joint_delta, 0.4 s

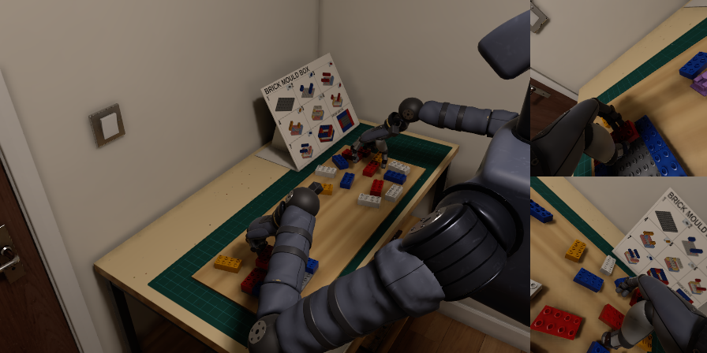R joints 27 60 -31 88 65 -52 -1, 569 -418 59, 0 0 -100, 97 23 0, 74, tips 15 2 124, 24 91 125, 7 91 125, -10 41 66, -21 39 60. L joints 39 28 -57 109 14 -92 67, 528 110 63, 0 0 -100, -98 -18 0, 26, tips 15 -25 124, 23 -66 125, 5 -66 125, -10 -43 56, -22 -42 51. Torso joints 765. Camera -77 727 852, 58 -60 -55, -73 -68 -4

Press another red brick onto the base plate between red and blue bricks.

R499496504467497513499501t500499500i500500500m500500500r500500500l500500500 L500500500500500500499485t503470489i499514495m500515494r500501500l501501500
